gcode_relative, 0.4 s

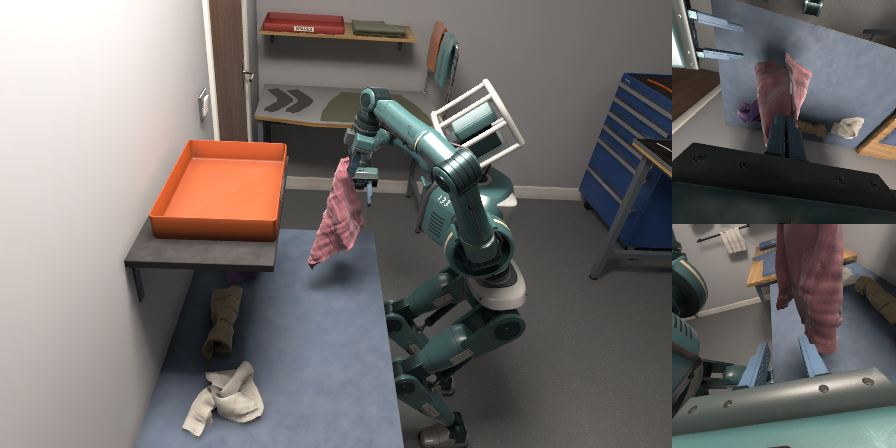R 347 -50 234, 0 91 -42, 100 0 0, 41. L 395 68 402, 22 1 -98, 0 100 1, 2. Base. Camera 494 1252 1028, -5 -83 -56, -100 2 6

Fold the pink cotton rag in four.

T2 G91 G1 X0.0 Y0.0 Z0.0 A0.0 B0.0 C0.0 S0.5
